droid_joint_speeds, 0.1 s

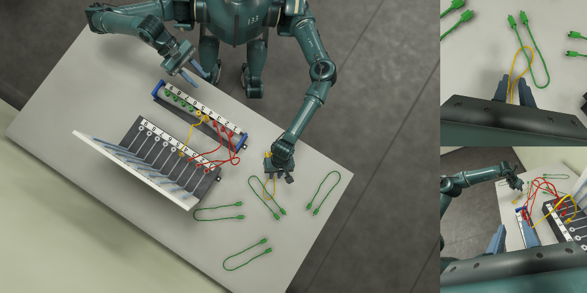R joints 127 58 -79 113 -62 67 11, 403 -115 329, 45 65 -61, 82 -57 0, 34. L joints 108 19 -117 53 -80 65 40, 695 201 62, 41 5 -91, 12 -99 0, 22. Torso joints 195. Base. Camera 736 -20 1187, -13 -1 -99, -6 100 0

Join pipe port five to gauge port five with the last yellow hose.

[0.00, 0.00, 0.00, 0.00, 0.00, 0.00, 0.00, 0.69, -0.02, 0.00, 0.00, -0.01, -0.01, -0.02, -0.01, 0.80, 0.000, 0.000, 0.000, 0.00]
